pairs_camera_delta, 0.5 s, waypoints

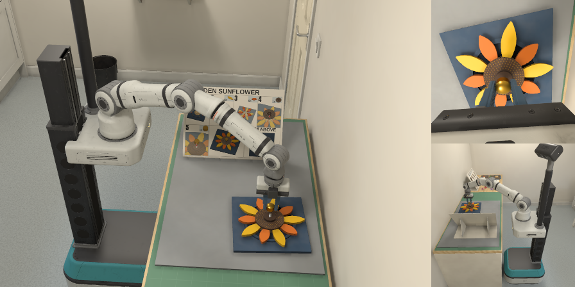R 196 224 1753, -2 79 61, 99 8 -7, 29. Base. Camera 1339, 1 -79 -61

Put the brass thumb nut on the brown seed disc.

position x=+2 y=+12 z=+1 rotation rx=+0.0 ry=-1.2 rz=-0.9 grip=-8 | base forward=+0 left=+0 turn_left=+0.0
